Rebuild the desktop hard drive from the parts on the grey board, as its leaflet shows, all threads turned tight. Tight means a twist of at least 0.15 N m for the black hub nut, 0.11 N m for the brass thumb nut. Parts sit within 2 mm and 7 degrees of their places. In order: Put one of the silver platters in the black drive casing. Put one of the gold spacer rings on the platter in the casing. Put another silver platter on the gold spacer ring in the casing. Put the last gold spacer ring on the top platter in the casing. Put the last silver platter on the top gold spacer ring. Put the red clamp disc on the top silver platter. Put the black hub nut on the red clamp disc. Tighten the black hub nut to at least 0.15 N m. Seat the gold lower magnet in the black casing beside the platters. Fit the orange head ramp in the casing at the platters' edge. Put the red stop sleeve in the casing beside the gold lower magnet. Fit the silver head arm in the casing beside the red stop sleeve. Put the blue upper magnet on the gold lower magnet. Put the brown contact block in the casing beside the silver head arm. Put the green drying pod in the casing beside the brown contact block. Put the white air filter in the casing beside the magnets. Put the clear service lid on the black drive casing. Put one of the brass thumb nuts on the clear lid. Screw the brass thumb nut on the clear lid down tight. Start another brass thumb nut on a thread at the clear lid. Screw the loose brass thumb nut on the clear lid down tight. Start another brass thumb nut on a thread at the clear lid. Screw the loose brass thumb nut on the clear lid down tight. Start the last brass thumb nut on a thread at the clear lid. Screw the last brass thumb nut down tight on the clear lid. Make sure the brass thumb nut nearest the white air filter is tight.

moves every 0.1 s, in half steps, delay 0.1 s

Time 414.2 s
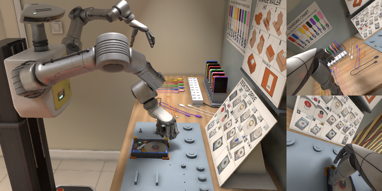C522 R523655499502600497586497450012t516531622i518571624m507547580r489543571e476551449 L496584638500600500400500509103t509510633i525388635m506387635r489387631e399547688

R502504496503380500500
R503506498503388500500e468464474
R505504496504414499500
R506500498504456499500
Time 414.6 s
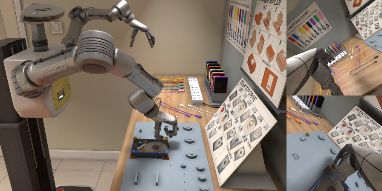C522 R522655499503600499598498522012t516531622i518571624m507547580r489543571e467547435 L496584638500600500400500509103t509510633i525388635m506387635r489387631e399546688

hold
hold
hold
hold
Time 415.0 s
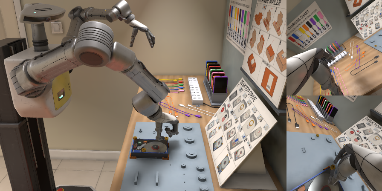C522 R523655499503600501587497549012t516531622i518571624m507547580r489543571e466543438 L497584639500600500400500509103t509510633i525388635m506387635r489387631e399546688

Rt500502500i500498500
R504502499t501505500i501495500
Ri501495500
Rt501505500i501494500
